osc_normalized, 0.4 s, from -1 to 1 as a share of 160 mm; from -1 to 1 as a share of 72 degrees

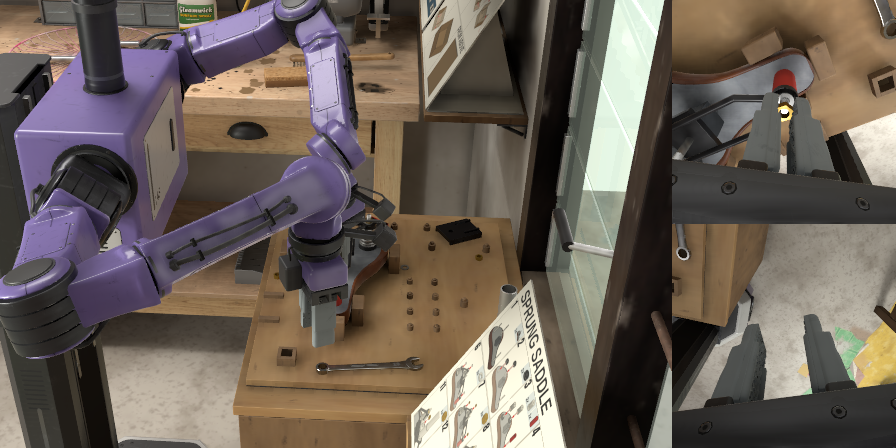R 409 -350 1038, 0 0 -100, 42 -91 0, 34. L 413 -51 934, 0 0 -100, -60 -80 0, 12. Base. Camera 490 -1301 1793, -5 85 -53, 100 6 1

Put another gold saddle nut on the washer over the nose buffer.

[0.000, 0.000, 0.000, 0.000, 0.000, 0.000, 0.28, 0.000, -0.001, -0.025, 0.000, 0.000, 0.000, 0.83, 0.000, 0.000, 0.000]
